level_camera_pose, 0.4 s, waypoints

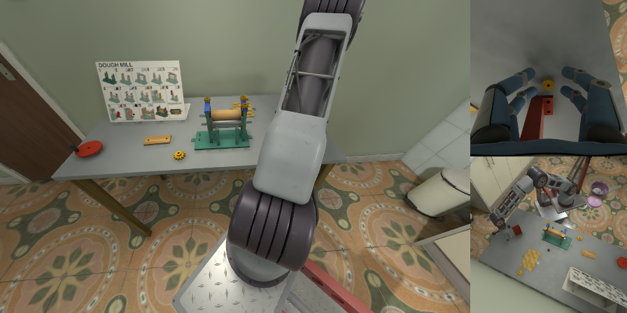R 317 442 751, 0 100 0, 90 0 -44, 41, tips 18 -28 146, 18 29 147, -18 28 147, -18 -28 146. Base. Head -51 47. Camera 480, 0 73 68, 100 0 0
R579610438500600500590500456041t500500500i500500500m500500500r500500500 B500500500 E500500

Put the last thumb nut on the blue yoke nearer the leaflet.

R579616438500600500587500451026t500507500i500491500m500491500r500508500 E501500
